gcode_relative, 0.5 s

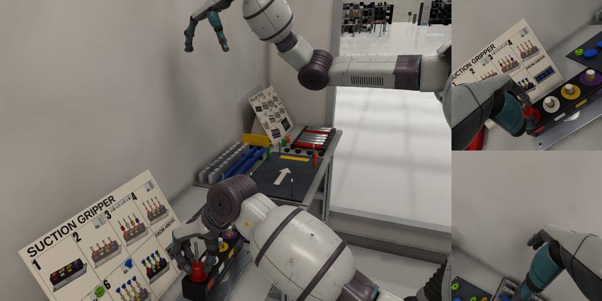R 835 -53 583, 0 0 -100, 100 0 0, 119, tips 21 -14 152, 30 130 154, 6 130 155. L 625 457 110, -1 1 -100, -100 4 1, 20, tips 29 -39 153, 34 -82 155, 7 -76 153. Base. Camera 262 1032 670, 40 -84 -36, -91 -42 -4

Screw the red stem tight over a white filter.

T2 G91 G1 X-0.3 Y0.1 Z-0.1 A-0.3 B-0.5 C-18.1 S3.6
T2 M100 (thumb) -4.4 0.7 -0.3
T2 M100 (index) -0.4 2.0 -1.3
T2 M100 (middle) 0.9 -2.1 1.2
